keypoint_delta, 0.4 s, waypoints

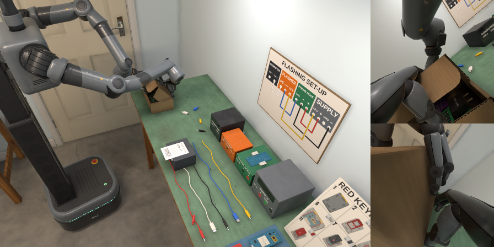R -90 935 1267, 1 100 0, -25 1 97, 66, tips 16 6 124, 27 88 125, 6 88 124, -16 88 121. L -189 874 1246, 33 93 14, -87 36 -33, 90, tips 17 6 123, 29 -100 124, 6 -101 124, -17 -100 120. Base. Camera 990, 0 68 73, 100 0 0

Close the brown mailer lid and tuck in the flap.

R499500500502501495498501504t500500500i500500500m500500500r500500500 L517507510476490488456532481t499491502i499507502m500505501r500503501 B500500500
